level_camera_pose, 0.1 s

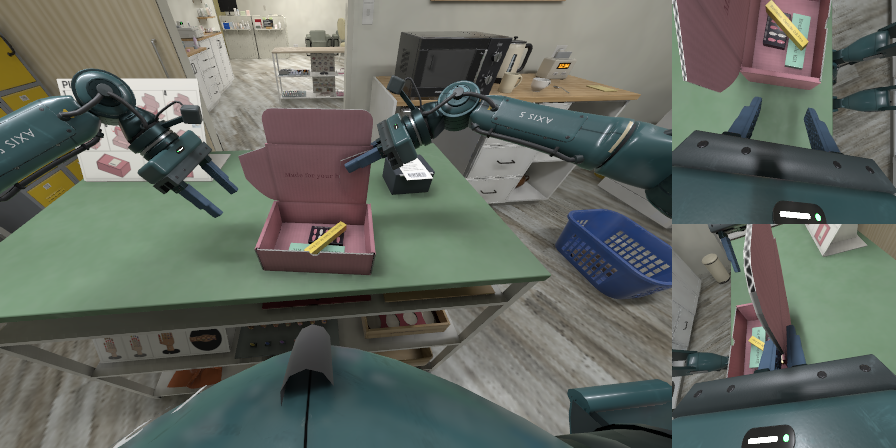R 33 236 421, -84 53 4, 2 -3 100, 9. L -225 276 354, 51 86 -2, -12 5 -99, 60. Base. Head -5 44. Camera 1282, 0 70 72, 100 0 0
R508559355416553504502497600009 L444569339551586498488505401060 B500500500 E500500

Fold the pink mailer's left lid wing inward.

R508559355415553504502496600005 L440567345562578511514503401060 E501500
